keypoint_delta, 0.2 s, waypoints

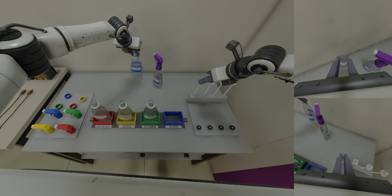R 284 380 406, -15 82 56, 97 0 26, 9. L -73 361 633, 16 76 62, 97 0 -26, 26. Base. Head 3 52. Camera 1323, 0 79 62, 100 0 0

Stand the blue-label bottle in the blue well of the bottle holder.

R500500500504500501496500498 L520469468495500501505500499 B500500500 E499500
